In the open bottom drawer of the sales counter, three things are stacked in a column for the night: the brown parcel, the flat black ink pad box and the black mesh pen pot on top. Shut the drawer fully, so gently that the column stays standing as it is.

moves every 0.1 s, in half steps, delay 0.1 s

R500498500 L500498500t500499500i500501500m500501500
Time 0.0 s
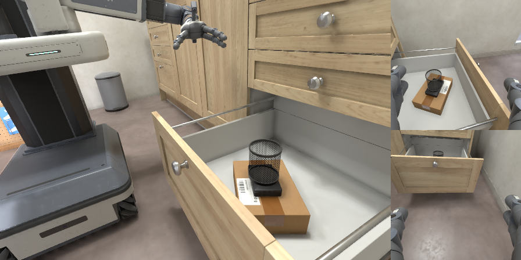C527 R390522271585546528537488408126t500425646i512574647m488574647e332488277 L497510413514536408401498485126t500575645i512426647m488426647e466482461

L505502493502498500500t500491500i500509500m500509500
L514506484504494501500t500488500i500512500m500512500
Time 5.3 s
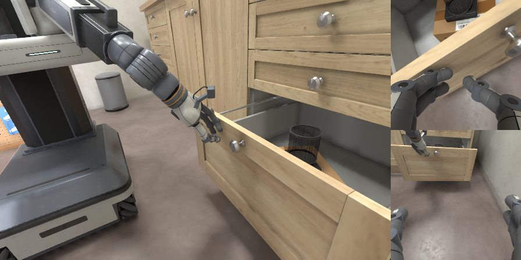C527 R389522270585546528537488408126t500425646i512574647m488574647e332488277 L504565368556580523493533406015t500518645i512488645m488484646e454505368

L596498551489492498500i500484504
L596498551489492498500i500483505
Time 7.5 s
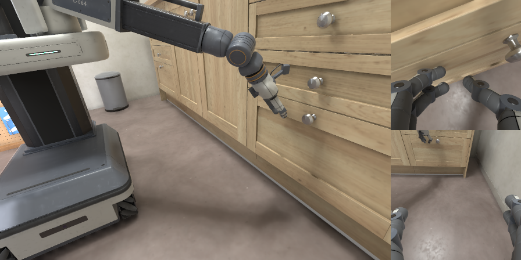C527 R390522271584546528537488408126t500425646i512574647m488574647e332488277 L557565393555582517507516401020t500518645i512478648m488484646e501506391

Li500504498
hold
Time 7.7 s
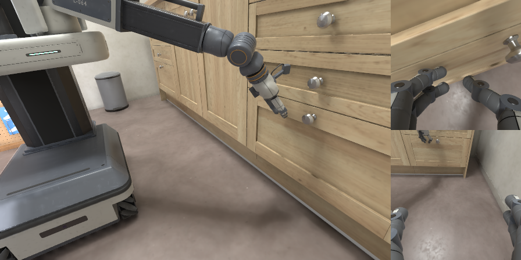C527 R390522270584546528537488408126t500425646i512574647m488574647e332488277 L557565393555582517507516401018t500518645i512481647m488484646e501506391

hold
Li500501500
hold
L498494500
hold
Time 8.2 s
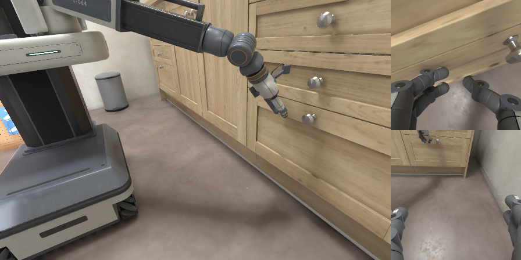C527 R390522270584546528537488408126t500425646i512574647m488574647e332488277 L557564393555582517507516401018t500518645i512483647m488484646e501506391

hold
hold
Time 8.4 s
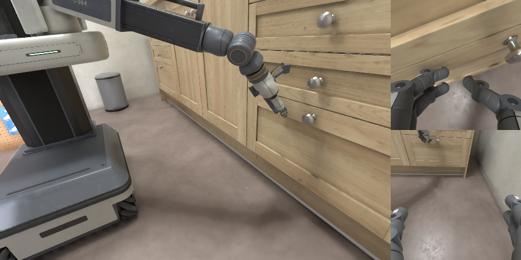C527 R390522270584546528537488408126t500425646i512574647m488574647e332488277 L557564393555582517507516401018t500518645i512483647m488484646e501505391

L487498494t500506500i500495500m500494500
L471496486498500502500t500514500i500486500m500485500
L454492479499500504500t500521500i500479500m500478500
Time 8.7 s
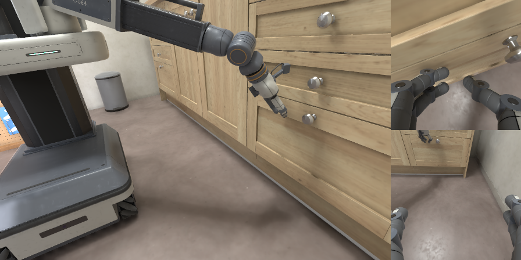C527 R390522270584546528537488408126t500425646i512574647m488574647e332488277 L556564393555582517507516401020t500519645i512482647m488483646e501505391

L439486476497500505500t500525500i500474500m500474500
L424478470497500507500t500527500i500473500m500473500
